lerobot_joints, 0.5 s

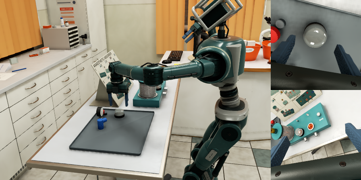R joints 19 68 50 140 -71 107 57, 287 -315 333, 67 32 -67, 4 -92 -39, 110. L joints 92 51 -97 85 -88 86 -46, 516 303 79, -2 0 -100, -99 -17 2, 78. Torso joints 426. Base. Camera -91 1487 659, 37 -86 -35, -92 -38 -4
{"right_j1.pos": 18.9, "right_j2.pos": 67.8, "right_j3.pos": 50.0, "right_j4.pos": 140.0, "right_j5.pos": -70.9, "right_j6.pos": 107.4, "right_j7.pos": 57.4, "right_grip.pos": 100, "left_j1.pos": 92.3, "left_j2.pos": 50.7, "left_j3.pos": -96.8, "left_j4.pos": 85.4, "left_j5.pos": -87.5, "left_j6.pos": 85.8, "left_j7.pos": -45.7, "left_grip.pos": 71, "t1.pos": 425.9, "forward.pos": 0.0, "left.pos": 0.0, "turn_left.pos": 0.0}

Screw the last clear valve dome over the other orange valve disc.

{"right_j1.pos": 18.9, "right_j2.pos": 67.9, "right_j3.pos": 49.9, "right_j4.pos": 140.0, "right_j5.pos": -70.9, "right_j6.pos": 107.3, "right_j7.pos": 57.4, "right_grip.pos": 100, "left_j1.pos": 90.4, "left_j2.pos": 50.6, "left_j3.pos": -97.3, "left_j4.pos": 85.1, "left_j5.pos": -88.8, "left_j6.pos": 83.7, "left_j7.pos": -45.9, "left_grip.pos": 71, "t1.pos": 425.8, "forward.pos": 0.0, "left.pos": 0.0, "turn_left.pos": 0.0}
